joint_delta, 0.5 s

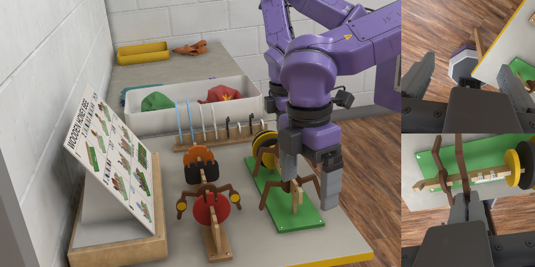R joints 139 47 41 126 -47 -77 101, 403 -188 195, 0 0 -100, -32 -95 0, 8. L joints 137 6 26 72 1 -84 48, 590 140 288, 0 0 -100, 0 -100 0, 94. Torso joints 714. Base. Camera 982 625 688, -36 -83 -42, -90 43 -10

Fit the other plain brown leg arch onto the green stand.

R484496490504473523500492 B500500500
